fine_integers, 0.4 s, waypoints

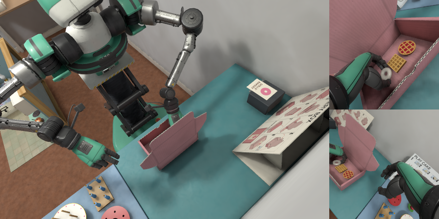R 513 -227 969, 6 17 -98, 94 34 11, 32, tips 15 24 124, 23 70 125, 6 70 126, -10 40 66, -21 39 60. L 516 54 758, 1 -1 -100, -94 34 -2, 37, tips 15 -18 124, 24 -70 125, 6 -70 125, -10 -41 62, -21 -40 56. Camera 921 -145 1633, -53 23 -82, 60 78 -17
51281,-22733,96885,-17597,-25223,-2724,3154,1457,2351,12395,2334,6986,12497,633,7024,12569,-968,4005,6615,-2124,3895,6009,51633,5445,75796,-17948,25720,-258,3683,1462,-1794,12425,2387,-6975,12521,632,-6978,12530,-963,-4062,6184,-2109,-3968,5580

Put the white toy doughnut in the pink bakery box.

54843,-15650,103840,-18474,-26474,-4728,3181,1449,2377,12390,2335,7041,12498,633,7021,12572,-972,4008,6594,-2124,3921,5925,51631,5461,75703,-17950,25709,-299,4242,1455,-1433,12419,2393,-7287,12527,634,-7313,12547,-971,-4056,6190,-2079,-3972,5585
